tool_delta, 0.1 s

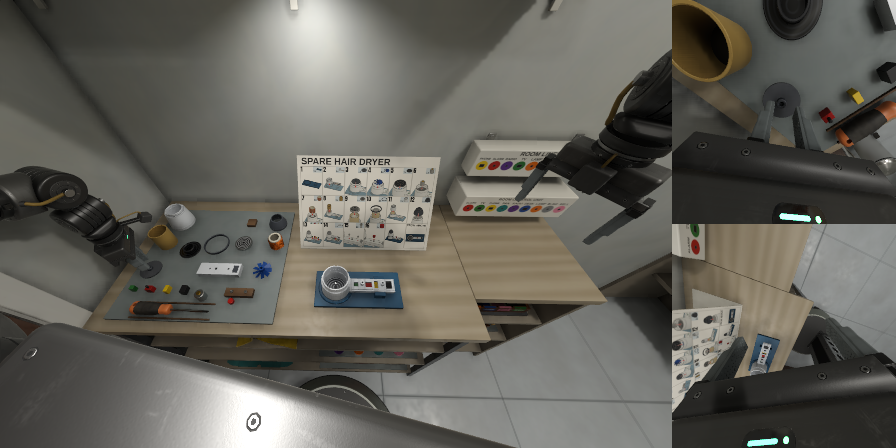R 396 300 281, 0 100 0, 52 0 -86, 110. L -571 585 352, 1 100 0, 54 0 -84, 27. Base. Camera 641, 0 76 65, 100 0 0

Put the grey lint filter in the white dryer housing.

R501500500 L497498507501499499500
